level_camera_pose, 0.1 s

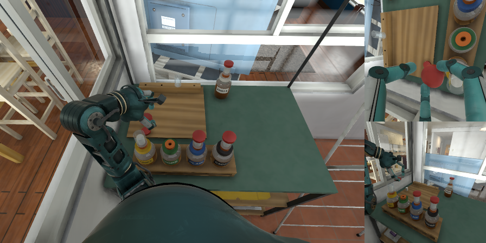R -116 462 352, 21 90 39, -44 44 -78, 45, tips 0 -27 151, 28 16 152, -28 16 152. Base. Head -8 55. Camera 729, 0 82 57, 100 0 0
R471615338521590539456544422045t500500500i500500500m500500500 B500500500 E500500

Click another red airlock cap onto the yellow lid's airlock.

R464614327521590538456544422030i493496498m507496498 E501500
